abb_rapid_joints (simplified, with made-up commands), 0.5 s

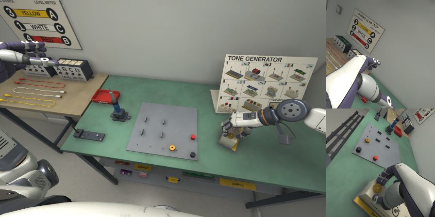R joints 79 69 -97 110 107 -46 -47, 460 -235 930, 0 0 -100, 24 97 0, 33, tips 15 23 124, 24 71 125, 6 71 125, -10 40 64, -22 40 57. L joints 17 33 46 140 53 -94 77, 442 400 1247, 76 -56 -33, -61 -79 -6, 96, tips 15 12 123, 21 -106 124, 4 -106 125, -13 -107 122, -28 -104 102. Torso joints 738. Base. Camera 126 12 1446, 64 10 -76, 15 -99 0
T_ROB_R: MoveAbsJ [79.2,68.6,-97.2,109.8,107.3,-46.5,-47.4], v10, fine, tool0;
T_ROB_R: g_MoveTo 33.0;
T_ROB_R: Set_thumb [15.2,22.6,124.2];
T_ROB_R: Set_index [23.6,70.7,124.8];
T_ROB_R: Set_middle [5.7,70.5,124.9];
T_ROB_R: Set_ring [-10.0,40.4,64.4];
T_ROB_R: Set_little [-21.9,40.0,57.3];
T_ROB_L: MoveAbsJ [17.4,32.7,46.3,140.1,52.6,-94.3,76.7], v10, fine, tool0;
T_ROB_L: g_MoveTo 96.0;
T_ROB_L: Set_thumb [15.0,12.0,123.1];
T_ROB_L: Set_index [21.1,-105.6,124.2];
T_ROB_L: Set_middle [4.0,-106.2,125.3];
T_ROB_L: Set_ring [-12.6,-106.9,121.5];
T_ROB_L: Set_little [-28.2,-104.4,102.2];
Set_torso [738.1];
Set_base [0.0,0.0,0.0];

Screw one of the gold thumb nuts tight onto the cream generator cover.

T_ROB_R: MoveAbsJ [77.7,52.6,-91.9,91.1,119.4,-83.2,-99.8], v150, fine, tool0;
T_ROB_R: g_MoveTo 33.2;
T_ROB_R: Set_thumb [15.3,22.2,124.3];
T_ROB_R: Set_index [23.6,71.0,124.8];
T_ROB_R: Set_middle [6.7,70.5,124.9];
T_ROB_R: Set_ring [-10.0,40.4,66.0];
T_ROB_R: Set_little [-20.8,39.6,59.2];
T_ROB_L: MoveAbsJ [17.3,32.6,46.4,140.1,52.7,-94.3,76.6], v10, fine, tool0;
Set_base [0.0,0.1,0.0];
